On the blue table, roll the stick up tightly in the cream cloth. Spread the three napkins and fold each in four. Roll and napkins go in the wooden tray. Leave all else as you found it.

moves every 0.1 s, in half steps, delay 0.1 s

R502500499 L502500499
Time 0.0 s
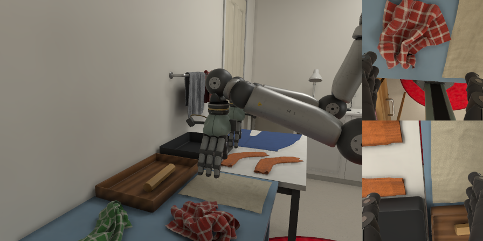C511 R557573516500600500456500410126t500425645i523574647m500574647r477574647e637535481 L524565427500600501544500590126t500576645i523426647m500426647r477426647e594537376

R504498500501504502500t500503500i500496500m500496500r500496500 L499500503501504502500t500496500i500504500m500504500r500504500
R506492498502510506500t500507500i500493500m500493500r500493500 L496496509500510504500t500492500i500508500m500508500r500508500
R511488498501518509500t500510500i500490500m500490500r500490500 L494492516501518509500t500490500i500510500m500510500r500510500
R515482498501526513500t500511500i500490500m500490500r500490500 L489488524501526513500t500489500i500510500m500510500r500510500
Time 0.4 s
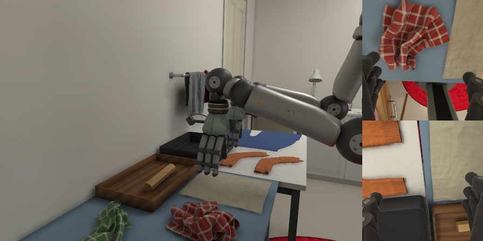C511 R557571516497600501449499414118t500431646i523567647m500567647r477567647e640535479 L523564429496600501551501586118t500569645i523433647m500433647r477433647e593537376

R518478498501528516500t500509499i500489499m500489499r500489499 L487486527501528513500t500491500i500510500m500510500r500510500
R518478498501528516500t500507500i500489500m500489500r500489500 L485486529501528513500t500492500i500511500m500511500r500511500
R515478498502530515500t500506500i500489500m500489500r500489500 L485486529501530513500t500494500i500511500m500511500r500511500
R516476499502532515500t500506500i500489500m500489500r500489500 L482484531502532515500t500494500i500511500m500511500r500511500
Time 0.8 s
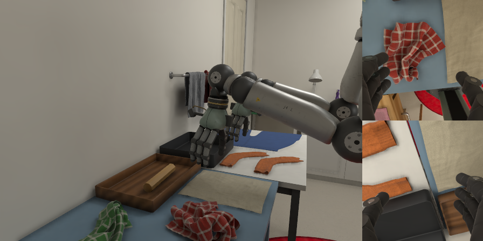C511 R561566515485599505431493428096t500440646i523554647m500554647r477554647e647538477 L519561435486599504569507572096t500559646i523446647m500446647r477446647e591536378

R515476498502530515500t500507500i500489500m500489500r500489500 L483484532502530515500t500494500i500510500m500510500r500510500
R517478496500528514500t500508500i500489500m500489500r500489500 L483484532501528513500t500493499i500504500m500504500r500504500
R517478496500528514500t500509499i500495500m500495500r500495500 L483484532501528513500t500492499i500504500m500504500r500504500
R517476496502530515500t500510499i500495500m500495500r500495500 L481484533502530515500t500491500
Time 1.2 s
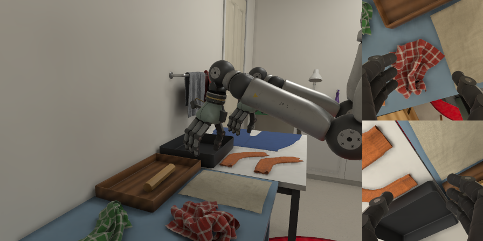C511 R563560515475596510418485445076t500448646i523542647m500542647r477542647e655539476 L514557443477597509582514555081t500552645i523454647m500454647r477454647e589535380

R517476496502530515500t500510500i500496500m500496500r500496500 L478482533501530513500t500495501i500505500m500505500r500505500
R517476496498530515500t500510500 L479480535500530512500t500501500i500501500m500501500r500501500
R515474498494530513500t500506500i500495500m500495500r500495500 L479480537496530509500t500499500
R514474496491528513500t500499500i500499500m500499500r500499500 L477480538494528509500t500498500i500501500m500501500r500501500
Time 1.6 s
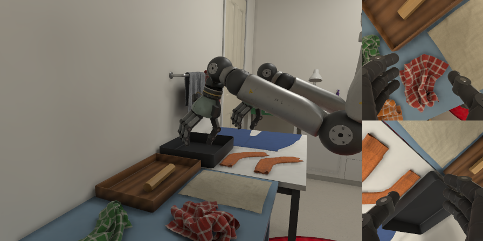C511 R567554514468593515410475465063t500458645i523538647m500538647r477538647e662540478 L509552451471595514591522535075t500549646i523457647m500457647r477457647e586533385

R514476496491528513500t500501500 L474480538493528507500t500487499i500506500m500506500r500506500
R516474495491530513500t500504500i500499500m500499500r500499500 L474480538493528507500t500499500i500499500m500499500r500499500
R517474496491528513500t500503500i500501500m500501500r500501500 L474478541493528507500t500497500i500501500m500501500r500501500
R517472496490528514500 L475476542493528507500t500503500i500497500m500497500r500497500
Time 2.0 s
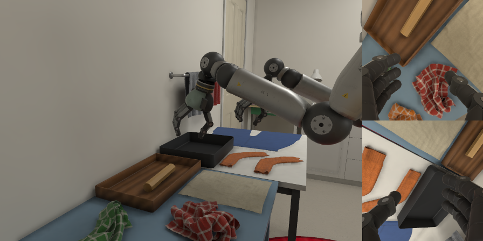C511 R569548514462591517408464487060t500459645i523537647m500537647r477537647e666540478 L503547460469594515595529513068t500544645i523458647m500458647r477458647e579529392

R517472496490530514500 L473476543493528507500
R516474495491530513500 L471476544493528507500
R514474496491530513500 L470474545493530507500
R514472496491528513500 L470474545493530507500
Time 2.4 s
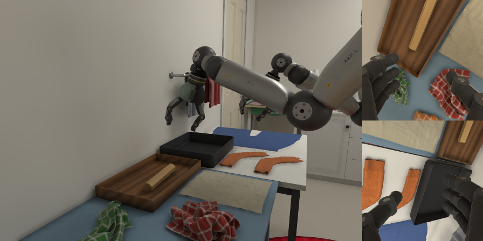C511 R572542513457588520412454511060t500460645i523538647m500538647r477538647e671540480 L496542470468593516594534490071t500545645i523457647m500457647r477457647e572522399

R516470495490528511500 L470474545493528507500
R515472493489528512500 L469474548493528507500
R513476494491524513500 L474476541494524506500
R511482495494520509500 L481482529496518505500
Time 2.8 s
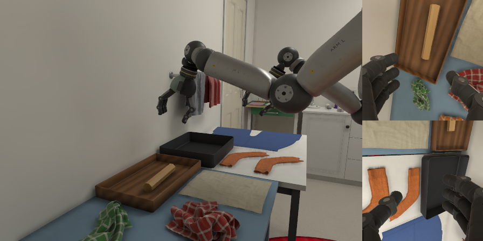C511 R575536512453585522421448532060t500460645i523538647m500538647r477538647e674539484 L490536481467593517588537469071t500545645i523457647m500457647r477457647e565512406

R508488497496512505500 L489488516498512504500
L496496505
hold
hold
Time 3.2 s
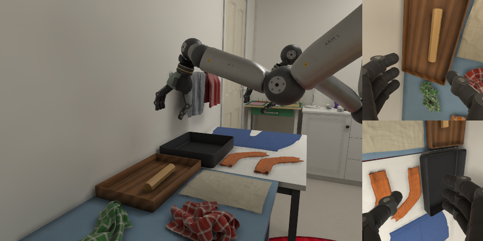C511 R576534512453585523424447538060t500460645i523538647m500538647r477538647e675539486 L488534483466592517585538464071t500545645i523457647m500457647r477457647e563510408

hold
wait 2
R502502496 L502502496
hold
hold
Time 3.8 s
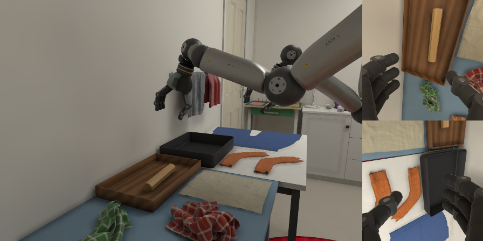C511 R576534512453585523424447537060t500460645i523538647m500538647r477538647e675539486 L488535483466592517585538464071t500545645i523457647m500457647r477457647e563510408

hold
R501504497 L503504498
R501512497e494510513 L503512498e497506502
R503524498e494522513 L501522497e495518503
R502534499e492534505 L501532497e495528503
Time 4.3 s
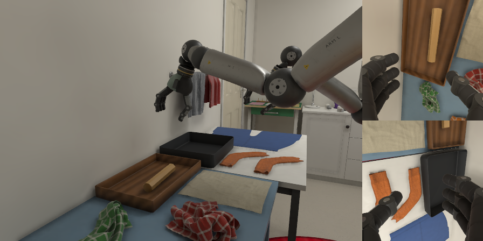C511 R576537512453585523424447537060t500460645i523538647m500538647r477538647e676541487 L488537483466592517585538464071t500545645i523457647m500457647r477457647e563513408

R502540499e493538500 L502542499e497534502
R501550497e499542498 L501552497e498540501
R501554497e502542499 L502552496e497540499
R502546499e496540500 L503544498e498538501
